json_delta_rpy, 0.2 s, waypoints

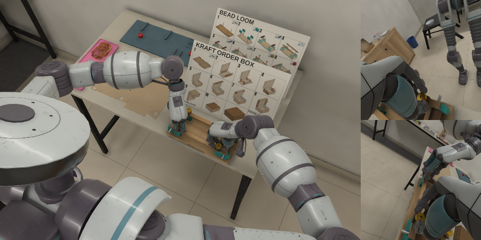R 540 -202 900, -1 1 -100, 13 99 0, 14, tips 21 41 153, 34 76 155, 8 74 154. L 551 -9 899, 0 0 -100, 75 66 0, 14, tips 23 -40 153, 34 -76 155, 8 -74 154. Base. Camera -41 -398 2068, 45 28 -85, 47 -88 -5

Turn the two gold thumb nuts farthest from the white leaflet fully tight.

{"right": {"position": {"x": 0.2, "y": 1.2, "z": -0.2}, "rotation": {"roll": -0.3, "pitch": -0.5, "yaw": 21.7}, "grip": 0.14, "thumb": {"thumb_x": 0.0, "thumb_y": -0.7, "thumb_z": -0.1}, "index": {"index_x": 0.1, "index_y": 0.9, "index_z": -0.1}, "middle": {"middle_x": 0.0, "middle_y": 0.8, "middle_z": -0.2}}, "left": {"position": {"x": 0.6, "y": -0.5, "z": -0.2}, "rotation": {"roll": 0.5, "pitch": 0.0, "yaw": 21.8}, "grip": 0.15, "thumb": {"thumb_x": -0.3, "thumb_y": 1.8, "thumb_z": -0.3}, "index": {"index_x": 0.1, "index_y": -1.0, "index_z": -0.5}, "middle": {"middle_x": 0.0, "middle_y": -2.0, "middle_z": 0.1}}, "base": {"forward": -0.7, "left": 0.2, "turn_left": 0.0}}
